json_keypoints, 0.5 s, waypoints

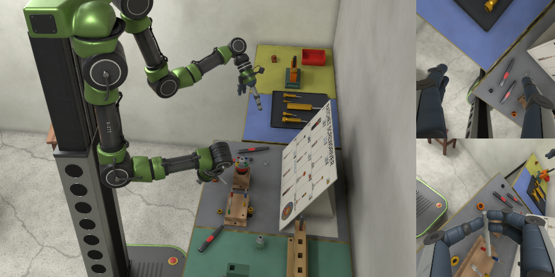R 353 6 985, 2 76 -65, 66 48 58, 3, tips 0 -11 129, 12 10 130, -12 10 130. L 511 399 1045, 14 4 -99, 50 -86 4, 126, tips 0 75 145, 12 -74 147, -12 -74 147. Base. Camera 424 -1361 2223, -4 78 -62, 100 4 -2
{"right": {"points": [350.0, -85.4, 1063.1, 345.1, 0.4, 978.7, 360.3, 11.4, 992.1], "thumb": [0.0, -10.5, 128.6], "index": [11.5, 9.6, 129.9], "middle": [-11.5, 9.7, 130.2]}, "left": {"points": [494.8, 394.3, 1163.5, 547.8, 335.9, 1047.3, 474.5, 462.1, 1042.1], "thumb": [0.0, 75.2, 145.4], "index": [11.5, -74.1, 146.5], "middle": [-11.5, -74.1, 146.5]}, "base": [0.0, 0.0, 0.000]}

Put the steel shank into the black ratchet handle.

{"right": {"points": [370.3, -65.2, 1064.4, 399.4, 43.6, 1021.6, 417.1, 40.9, 1031.6], "thumb": [0.0, -2.5, 124.6], "index": [11.5, 1.8, 125.4], "middle": [-11.5, 1.9, 125.5]}, "left": {"points": [494.5, 394.5, 1163.5, 547.5, 336.0, 1047.3, 474.2, 462.3, 1042.2]}, "base": [0.1, -0.1, 0.000]}
